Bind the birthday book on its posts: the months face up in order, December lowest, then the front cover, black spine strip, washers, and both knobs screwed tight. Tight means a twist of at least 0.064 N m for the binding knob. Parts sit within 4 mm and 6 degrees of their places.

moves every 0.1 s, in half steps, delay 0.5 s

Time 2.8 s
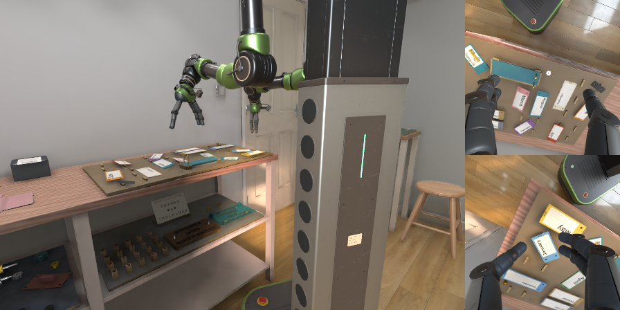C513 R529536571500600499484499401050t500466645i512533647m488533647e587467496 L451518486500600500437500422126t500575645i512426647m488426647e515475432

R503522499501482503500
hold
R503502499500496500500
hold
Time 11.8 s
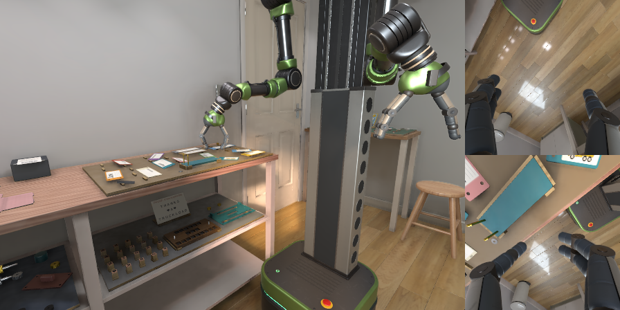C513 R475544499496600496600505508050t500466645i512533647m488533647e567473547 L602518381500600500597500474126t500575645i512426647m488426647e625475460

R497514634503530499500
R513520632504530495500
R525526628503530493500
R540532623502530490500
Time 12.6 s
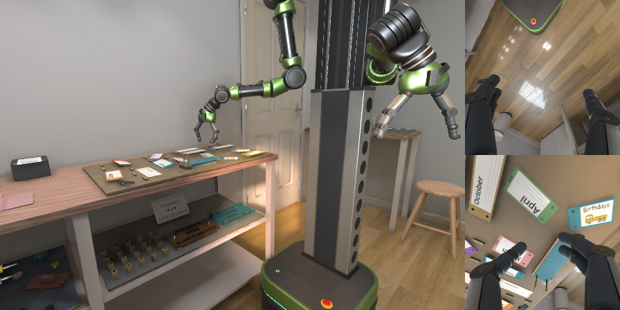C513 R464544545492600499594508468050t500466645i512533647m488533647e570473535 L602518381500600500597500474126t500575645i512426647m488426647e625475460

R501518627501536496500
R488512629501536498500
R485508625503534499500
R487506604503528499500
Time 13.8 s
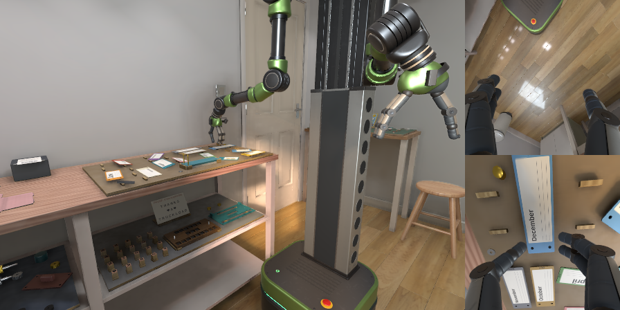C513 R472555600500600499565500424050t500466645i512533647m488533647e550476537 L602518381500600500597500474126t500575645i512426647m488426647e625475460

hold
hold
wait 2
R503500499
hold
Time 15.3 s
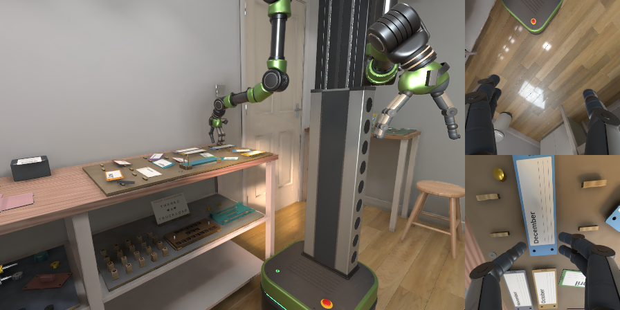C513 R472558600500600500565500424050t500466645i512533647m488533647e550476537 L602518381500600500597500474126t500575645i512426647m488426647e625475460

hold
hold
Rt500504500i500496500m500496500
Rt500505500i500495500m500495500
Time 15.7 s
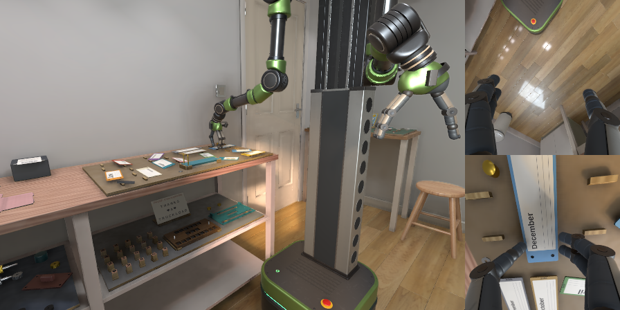C513 R472562599500600500565500424050t500466645i512533647m488533647e549476538 L602518381500600500597500474126t500575645i512426647m488426647e625475460

Rt500505500i500495500m500495500
Rt500505500i500495500m500495500
Rt500505500i500495500m500495500
Rt500501500i500495500m500495500
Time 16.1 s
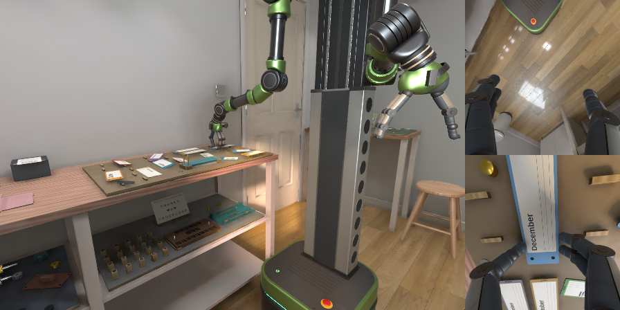C513 R473563599500600500565500424050t500466645i512533647m488533647e549476538 L602518381500600500597500474126t500575645i512426647m488426647e625475460

Ri500499500m500495500
Rt500504499i500498499m500498499
Rt500509498i500495499m500495499
Rt500513497i500491498m500492498
Rm500491498
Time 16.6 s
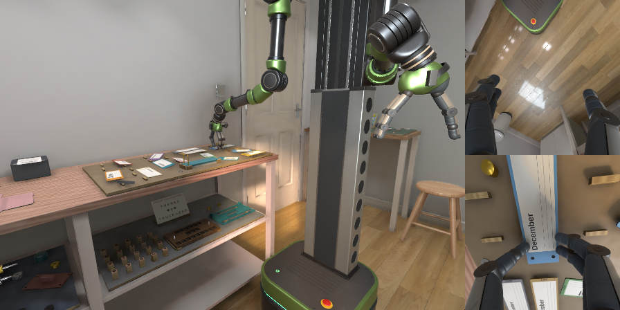C513 R473562599500600500565500424039t500471646i512527647m488527647e549476538 L602518381500600500597500474126t500575645i512426647m488426647e625475460

R502496501
R502492501
R500484500
R502478501
R502474501
R502476501
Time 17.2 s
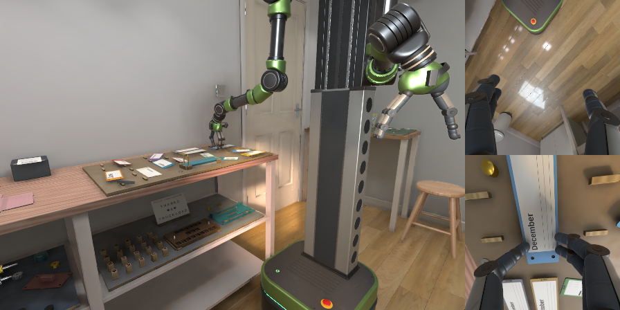C513 R472562599500600500565500424039t500471646i512527647m488527647e549476538 L602518381500600500597500474126t500575645i512426647m488426647e625475460

R503484499
hold
hold
hold
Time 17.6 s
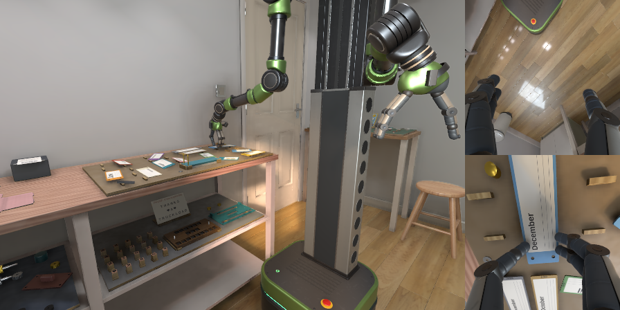C513 R472560600500600500565500424039t500471646i512527647m488527647e550476537 L602518381500600500597500474126t500575645i512426647m488426647e625475460

R502474501
R501448496
R498416482
R493404463
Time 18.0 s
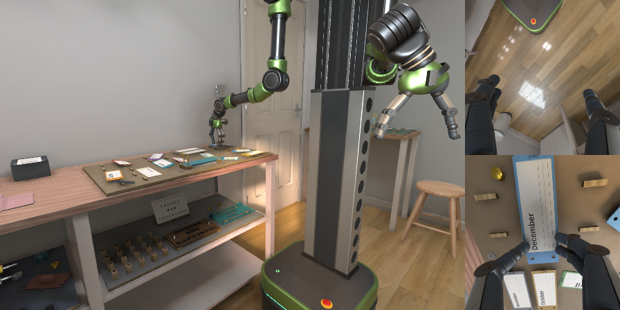C513 R473557599500600500565500424039t500471646i512527647m488527647e550476537 L602518381500600500597500474126t500575645i512426647m488426647e625475460

R487418428
R481446400
R477474379
R473488371
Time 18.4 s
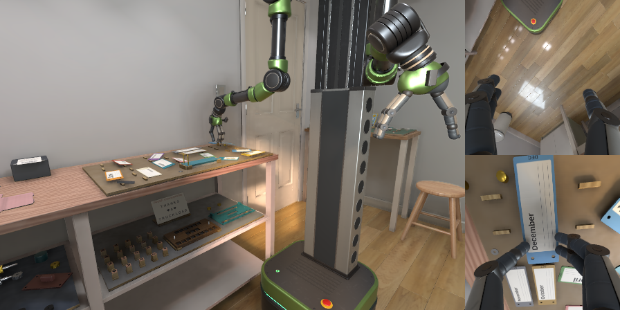C513 R472550599500600500565501424039t500471646i512527647m488527647e552476535 L602518381500600500597500474126t500575645i512426647m488426647e625475460

R475498368
R473500367
R475500368
R475500368
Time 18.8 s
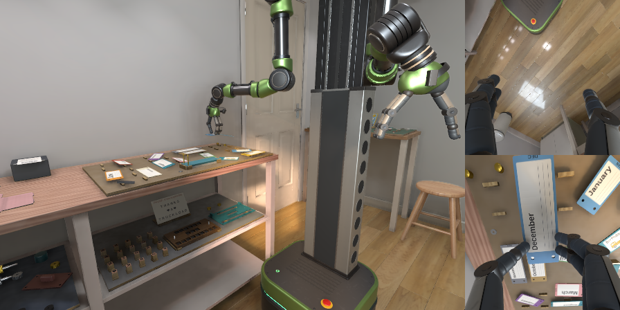C513 R469539583500600501565501424039t500471646i512527647m488527647e558475533 L602518381500600500597500474126t500575645i512426647m488426647e625475460

R475500368
R473500367
R472498369
R472500369
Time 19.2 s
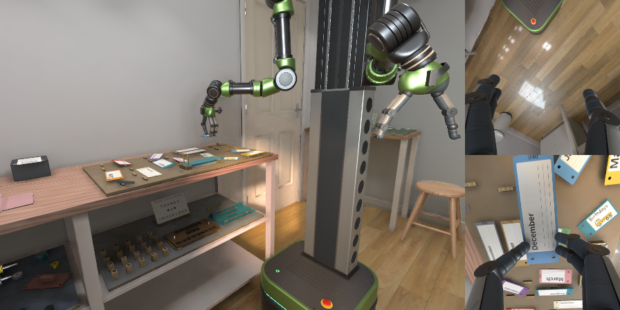C513 R464539560500600501565501424039t500471646i512527647m488527647e561475535 L602518381500600500597500474126t500575645i512426647m488426647e625475460

R473500367
R474502369
R476512376
R479528391
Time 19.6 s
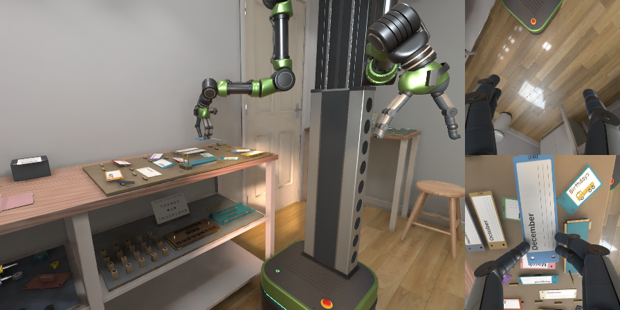C513 R459539537500600501565501424039t500471646i512527647m488527647e555475538 L602518381500600500597500474126t500575645i512426647m488426647e625475460

R486542421
R493548457
R498538484
R501524496
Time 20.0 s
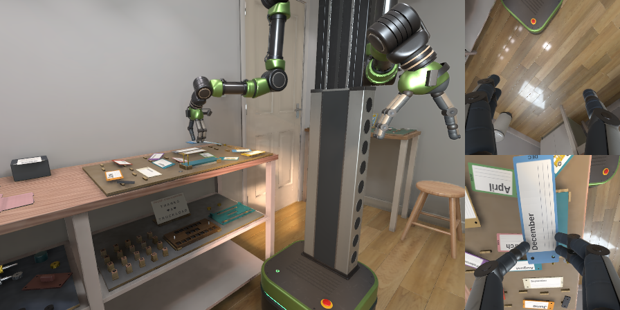C513 R454539514500600501565501424039t500471646i512527647m488527647e544475534 L602518381500600500597500474126t500575645i512426647m488426647e625475460

hold
hold
hold
R499500502
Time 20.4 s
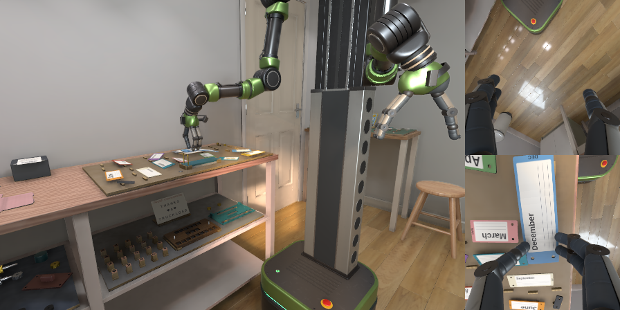C513 R452546504500600501565501424039t500471646i512527647m488527647e538475530 L602518380500600500597500474126t500575645i512426647m488426647e625475460

hold
hold
hold
hold
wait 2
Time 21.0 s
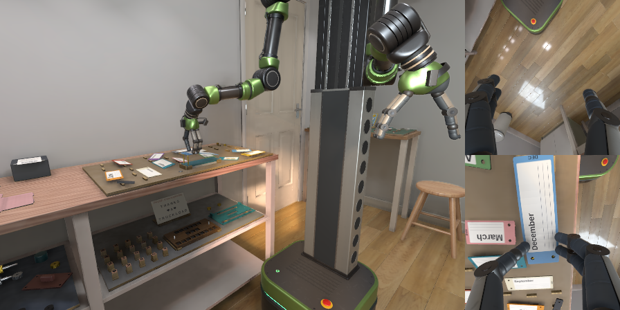C513 R451548503500600500565500424039t500471646i512527647m488527647e537474530 L602518381500600500597500475126t500575645i512426647m488426647e625475460

hold
hold
R503500499500502500500
hold
hold
R503500499500502500500
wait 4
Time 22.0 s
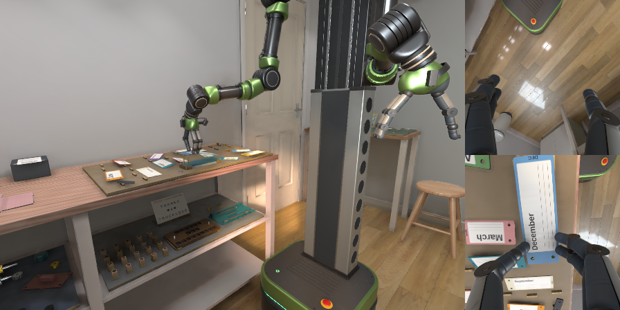C513 R452548503500600500564500423039t500471646i512527647m488527647e537474530 L602518381500600500597500474126t500575645i512426647m488426647e625475460

hold
hold
hold
hold
R498500499
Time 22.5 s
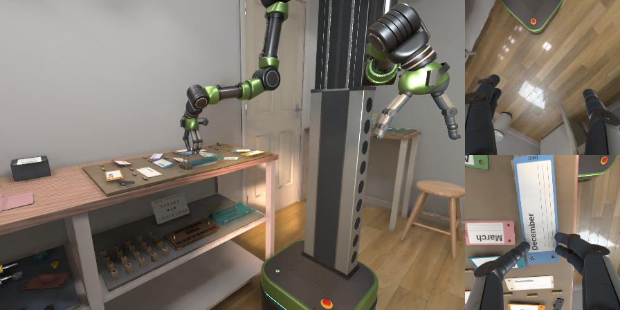C513 R452549503500600500564500423039t500471646i512527647m488527647e537474530 L602518381500600500597500474126t500575645i512426647m488426647e625475460

R494500498500498500500
R494502498
R498504499
R502504501
R502504501
R502508501
R502512501
R502522501
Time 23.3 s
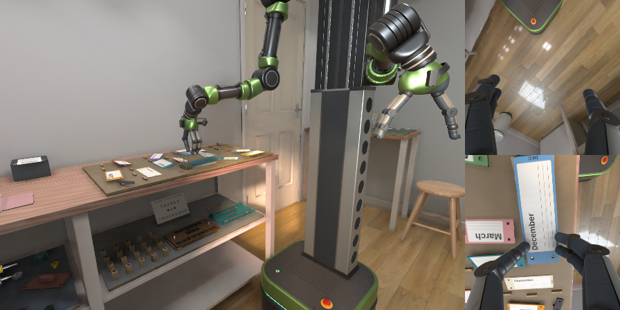C513 R451549503500600500564500423039t500471646i512527647m488527647e536474529 L602518381500600500597500475126t500575645i512426647m488426647e625475460

R502532501
R502542501
R504546501
R504548501501500498500
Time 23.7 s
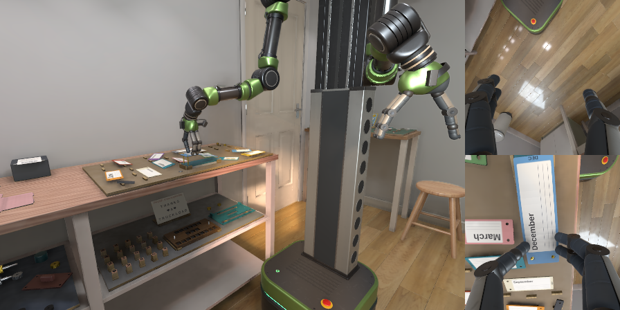C513 R451550502500600500564500424038t500472646i512526647m488528647e536474529 L602518381500600500597500474126t500575645i512426647m488426647e625475460

R504548501
R501548503
R501548503t500513497m500491502
R501548503t500509498i500504501m500495503
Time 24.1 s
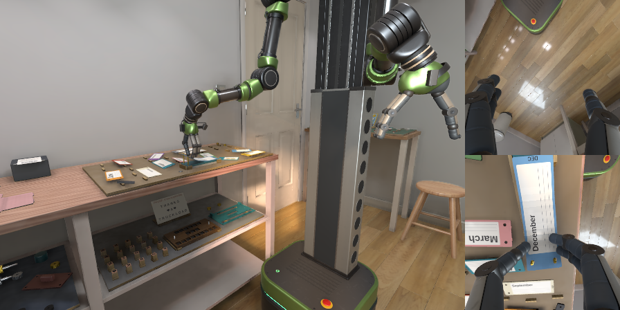C513 R451554503499600499565500424035t500471646i512518645m488528644e535474529 L602518381500600500597500474126t500575645i512426647m488426647e625475460

R492506499501500498500t500505499i500507501m500497503 L490500498
Rt500501500i500509501m500499504
Ri500507501m500500504
Rt500500501i500504501m500499504
Rm500499504
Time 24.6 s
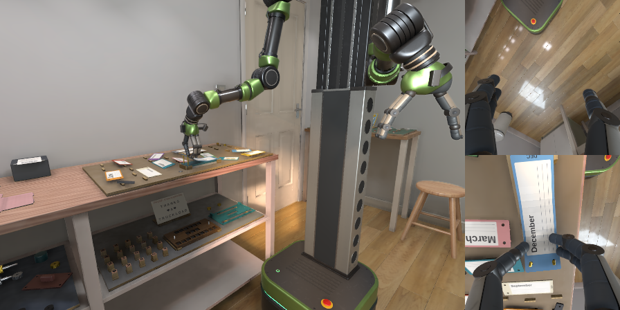C513 R451554502498600498565500424036t500471645i512518645m488528642e534474528 L603518381500600500597500474126t500575645i512426647m488426647e625475460

R494508498m500499504 L499500502
R494508498 L497500501
R496508500
R496506500m500500503
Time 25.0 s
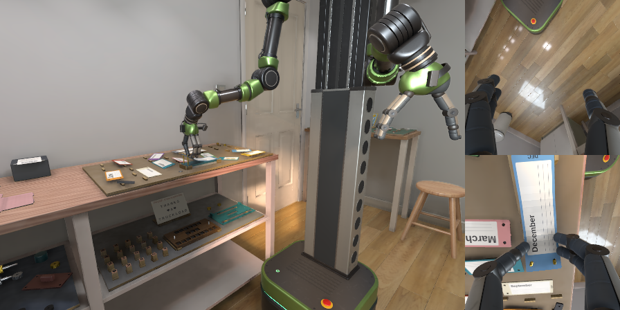C513 R450554503499600498566499425039t500471645i512526646m488529644e536474529 L602518381500600500597500474126t500575645i512426647m488426647e625475460

R497506501
R498504499
R500504500m500500502
R500504500
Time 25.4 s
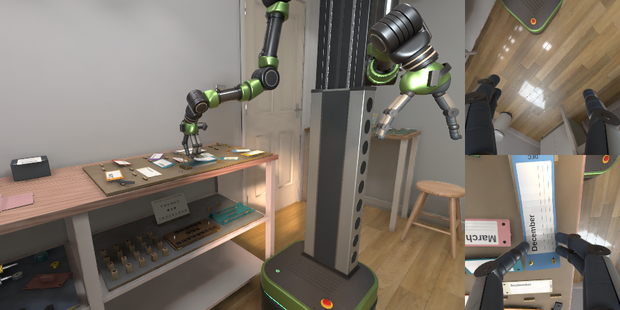C513 R451553503499600498566499425040t500471646i512528647m488528646e535474529 L603518381500600500597500475126t500575645i512426647m488426647e625475460

R501502503m500501501
R501502503
R501502503499502502500t500498500i500502500m500503500
R502502501499502504500m500504500
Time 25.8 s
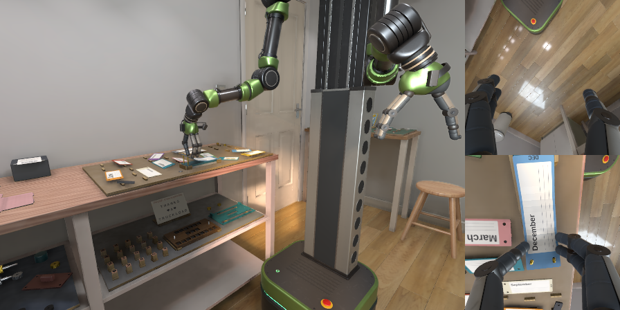C513 R451553503499600498566499425040t500471646i512528647m488527648e536474529 L602518381500600500597500475126t500575645i512426647m488426647e625475460

R503502503496500509500
R503504503491500518500m500504500
R505506504483500526500
R507506505479502532500m500504499
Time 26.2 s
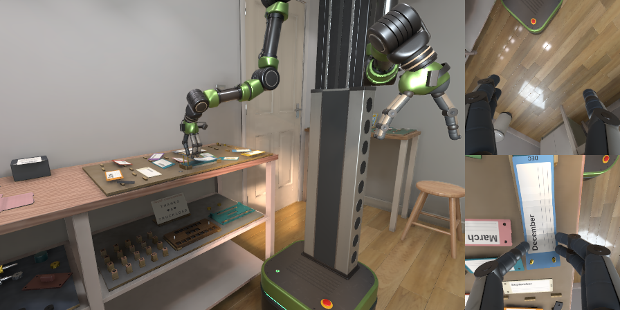C513 R451553503499600498566499424040t500471646i512528647m488528648e536474529 L602518380500600500597500475126t500575645i512426647m488426647e625475460

R507506505476502538500
R507506505476502538500
R507506505477500536500m500499500
R507504503479500532500
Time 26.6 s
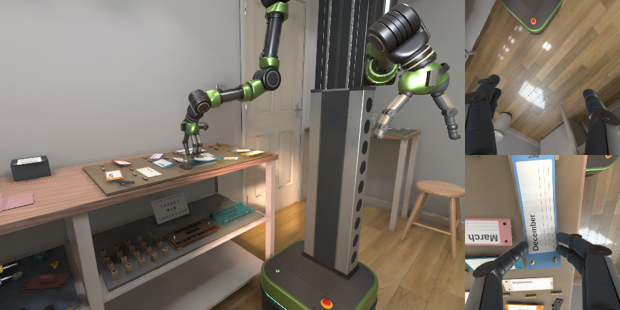C513 R451553503495600496565500424043t500469646i512530647m488529647e539475531 L602518381500600500597500474126t500575645i512426647m488426647e625475460

R506502502483500526500m500498500
R504502501489500517500
R502502501492500510500m500499500
hold
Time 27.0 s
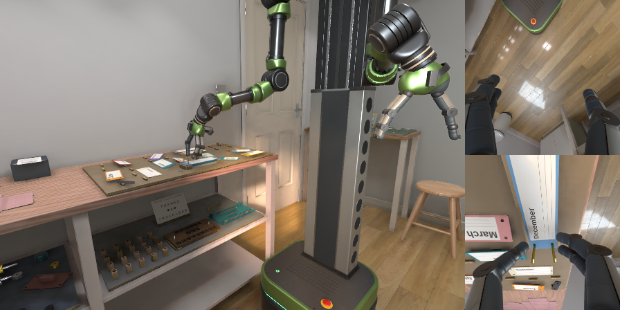C513 R451554503474595483564504423045t500469646i512530647m488532647e550476537 L602518381500600500597500475126t500575645i512426647m488426647e625475460

R501500503
hold
Rt500506500i500495500m500495500
hold
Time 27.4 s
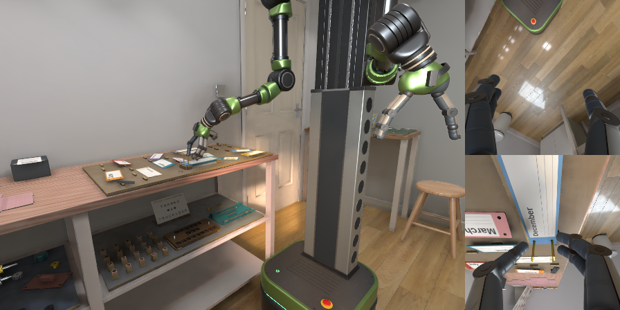C513 R451555503460588474563506423044t500469646i512530647m488531647e557475540 L602518381500600500597500475126t500575645i512426647m488426647e625475460

Rt500506500i500495500m500495500
Rt500506500i500495500m500495500
Rt500506500i500495500m500495500
Rt500506500i500495500m500495500
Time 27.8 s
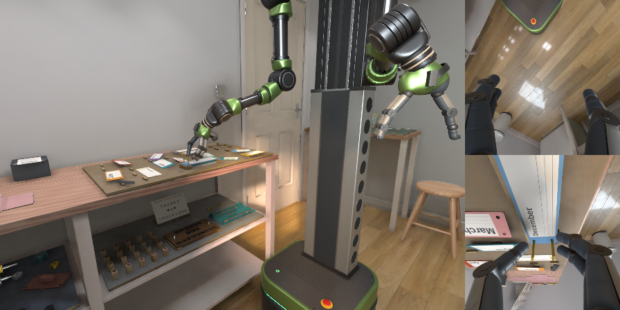C513 R451555503458586472563506423042t500470646i512529647m488529647e558475540 L602518380500600500597500474126t500575645i512426647m488426647e625475460

Rt500506500i500495500m500495500
Rt500506500i500495500m500495500
Rt500506500i500495500m500495500
Rt500506500i500495500m500495500
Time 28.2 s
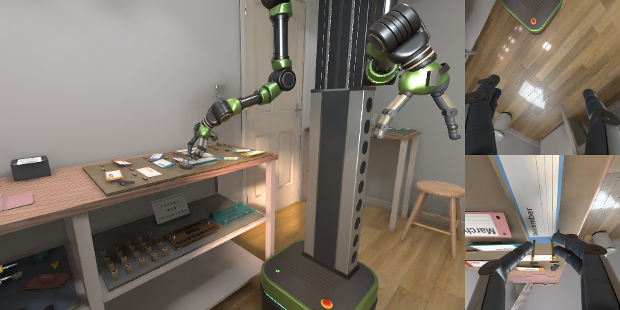C513 R451555503458586472563506423029t500477646i512523647m488524647e558475540 L602518381500600500597500474126t500575645i512426647m488426647e625475460

Rt500506500i500495500m500495500
Rt500506500i500495500m500495500
Rt500506500i500495500m500495500
Ri500495500m500495500
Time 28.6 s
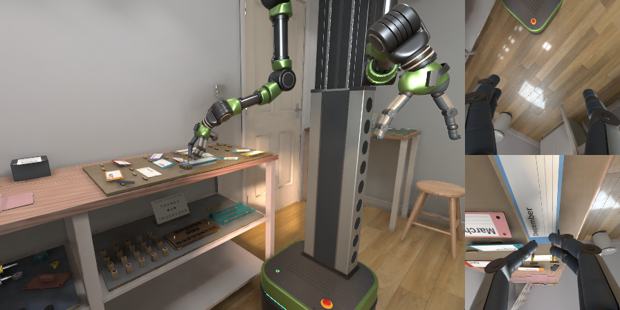C513 R451555503458586472563506423014t500486646i512517647m488517647e558475540 L602518381500600500597500474126t500575645i512426647m488426647e625475460

R502498501503500499500t500502499i500494500m500495500
R502494501508500490500i500495500m500495500
R500490500514500482500t500502499i500498499m500499499
R497488501520500471500t500505498i500497498m500497498
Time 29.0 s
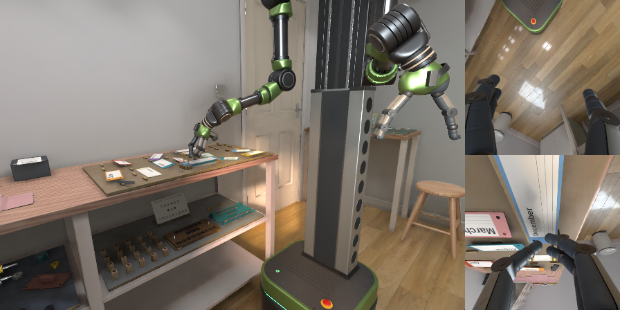C513 R451555503458586472563506423003t500492646i512512647m488512647e558475540 L602518381500600500597500474126t500575645i512426647m488426647e625475460

R496486499522500466500t500509496i500495497m500495497
R495486496526500461500
R495486496526500461500t500501500i500499500m500499500
R495486496525500463500
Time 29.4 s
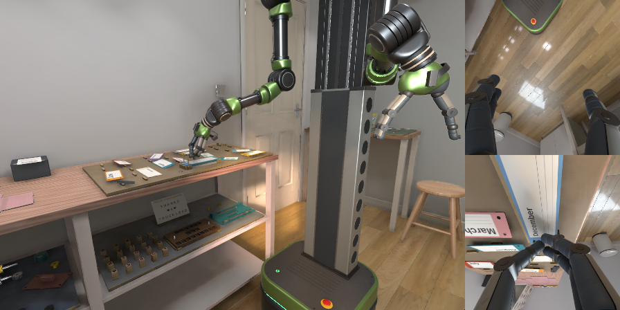C513 R451554503462589476563506423000t500495645i512506647m488506647e556475540 L602518381500600500597500474126t500575645i512426647m488426647e625475460

R496488499521500468500
R496488499516500476500t500501499i500499499
R498492499510502485500
hold
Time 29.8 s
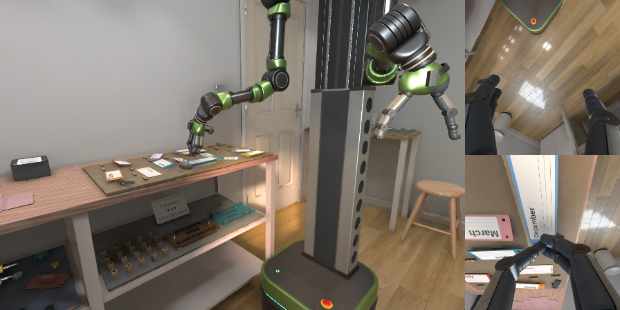C513 R451552503482598489564503424000t500498644i512506646m488506646e546475534 L602518381500600500597500474126t500575645i512426647m488426647e625475460

hold
hold
hold
hold
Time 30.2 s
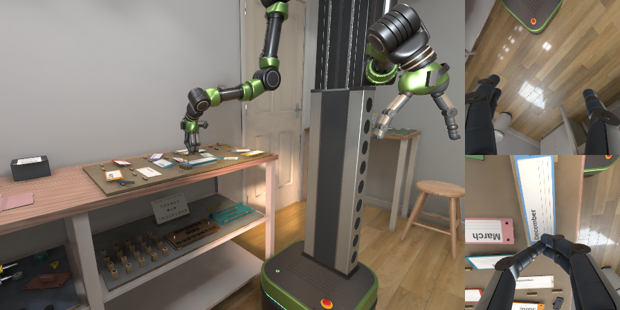C513 R450551503498600500564501424000t500497645i512506646m488506646e537474530 L602518381500600500597500474126t500575645i512426647m488426647e625475460

hold
hold
R501500503
hold
hold
R501498503
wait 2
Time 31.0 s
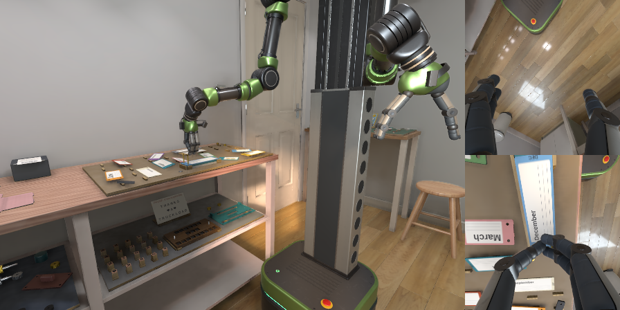C513 R450551503499600500564501423000t500497645i512506646m488506646e536474529 L602518381500600500597500474126t500575645i512426647m488426647e625475460

R500480504m500499500
R497466514t500495501i500505501m500505501
R485466544t500481502i500517501m500517501
R474478578t500477501i500524501m500524501
R463490604t500476500i500522500m500521500
R457496614
R454498617
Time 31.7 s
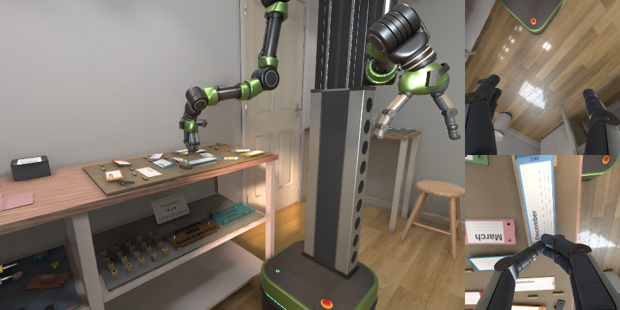C513 R450548504499600500564501423000t500496645i512507646m488507646e536474530 L602518381500600500597500474126t500575645i512426647m488426647e625475460

R455498620
R456498618
R457498619
R457498619
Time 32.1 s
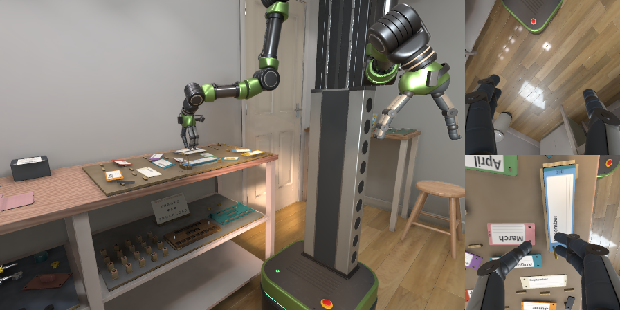C513 R445546519500600500564500423044t500469646i512531647m488531647e537474532 L602518381500600500597500474126t500575645i512426647m488426647e625475460

R457498619
R457498619
R456498618
R456498618
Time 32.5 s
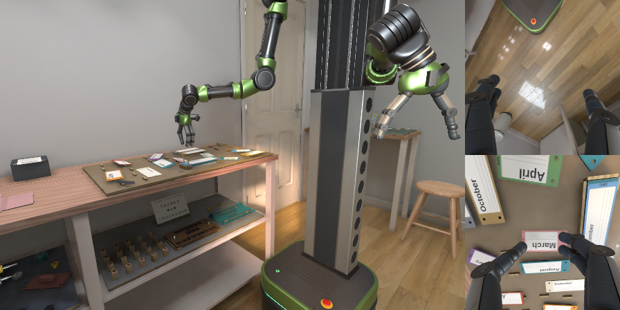C513 R437546540500600500564500423049t500466646i512533647m488533647e533474535 L602518381500600500597500475126t500575645i512426647m488426647e625475460

R457502614
R464516602
R471532583
R484546552
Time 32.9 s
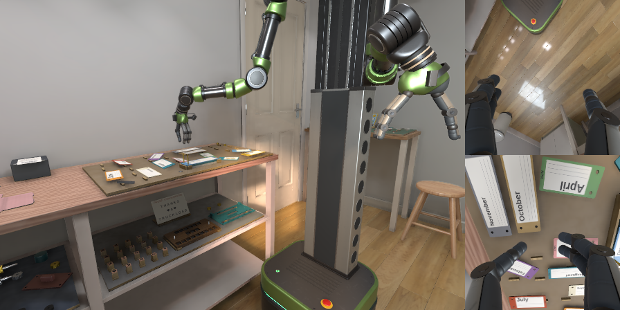C513 R429546560500600500564500423050t500466646i512533647m488533647e525472539 L602518381500600500597500474126t500575645i512426647m488426647e625475460

R492548525
R500536506
R502520501
R503506499
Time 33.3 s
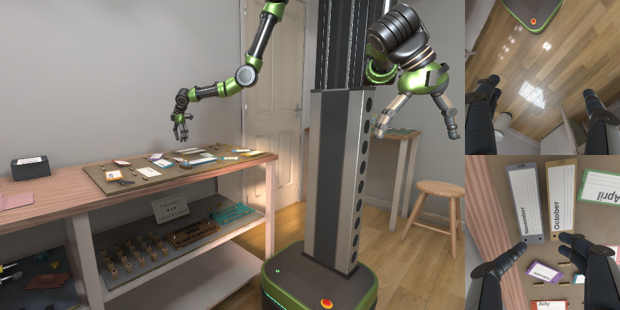C513 R422548578500600500564500423050t500466646i512533647m488533647e514468546 L602518381500600500597500474126t500575645i512426647m488426647e625475460

hold
hold
hold
hold
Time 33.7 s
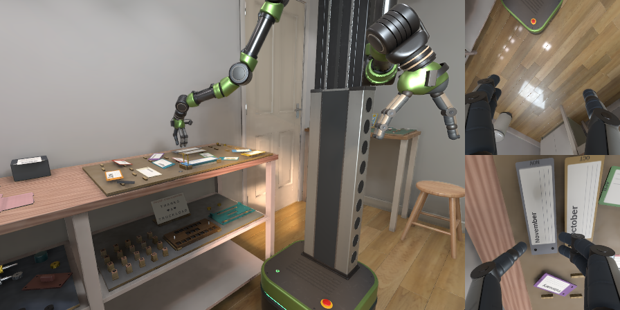C513 R421555582500600500564500423050t500466646i512533647m488533647e510466548 L602518381500600500597500474126t500575645i512426647m488426647e625475460

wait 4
R504496500
hold
hold
hold
R501512498500498500500
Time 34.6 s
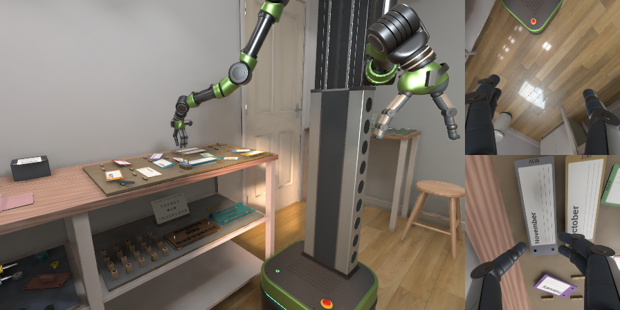C513 R421556582499600500564501423050t500466646i512533647m488533647e509465548 L602518381500600500597500474126t500575645i512426647m488426647e625475460

R501524498
R501530498
R503528499
R503520499
R503514499
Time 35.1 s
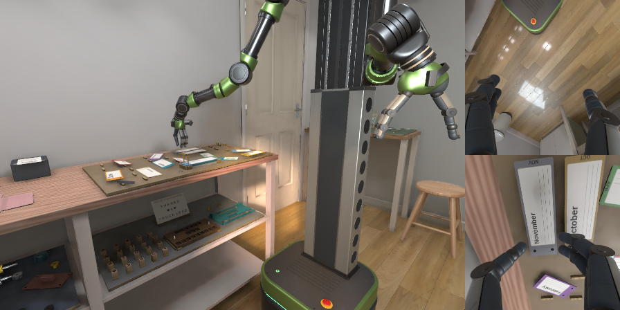C513 R421556581500600500564501423050t500466646i512533647m488533647e509466548 L602518381500600500597500474126t500575645i512426647m488426647e625475460

hold
hold
hold
Rt500505500i500495500m500495500
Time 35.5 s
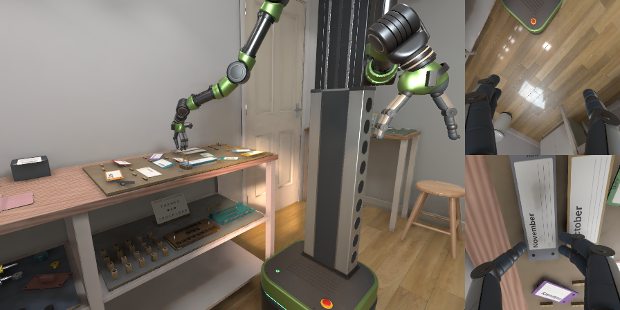C513 R421561581500600500565500424050t500466646i512533647m488533647e506464548 L602518381500600500597500474126t500575645i512426647m488426647e625475460

hold
Rt500506500i500495500m500494500
Rt500506500i500494500m500494500
Rt500506500i500494500m500494500
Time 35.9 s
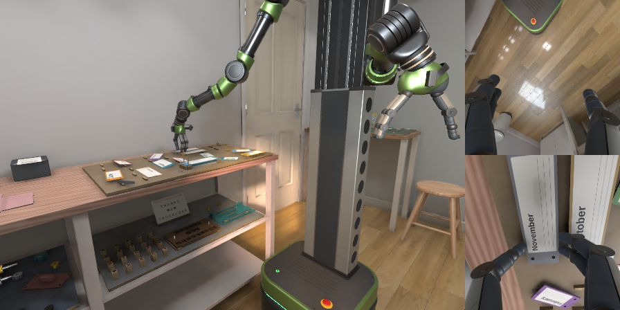C513 R421562581500600500565501424050t500466646i512533647m488533647e505463549 L602518381500600500597500474126t500575645i512426647m488426647e625475460

Rt500502499i500499499m500498499
Rt500506498i500496499m500495499
Rt500510497i500493498m500492498
Rt500513496i500491497m500490497
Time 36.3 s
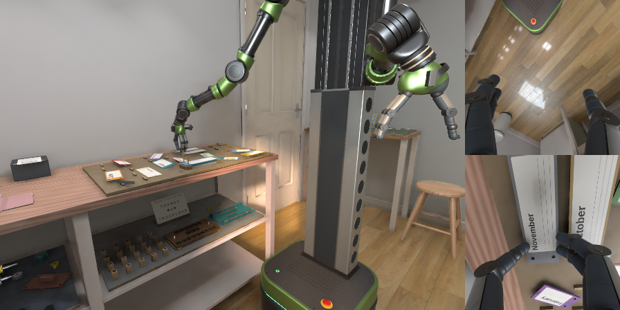C513 R421562581500600500565501424039t500472646i512528647m488528647e505463549 L602518381500600500597500474126t500575645i512426647m488426647e625475460

R502494501
R502488501
R502480501i500490498
R503476499
R504474500
R503474499
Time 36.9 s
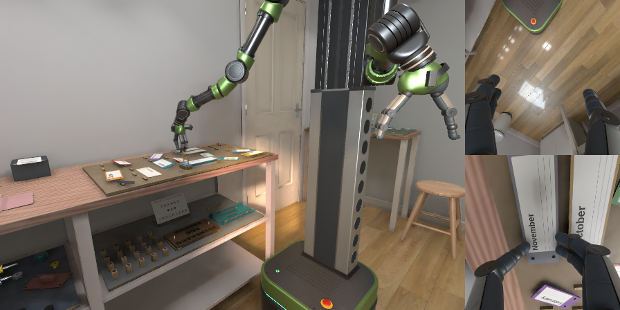C513 R421562581500600500565500424039t500472646i512528647m488528647e505463549 L602518381500600500597500474126t500575645i512426647m488426647e625475460

R502482501
hold
R502496501
hold
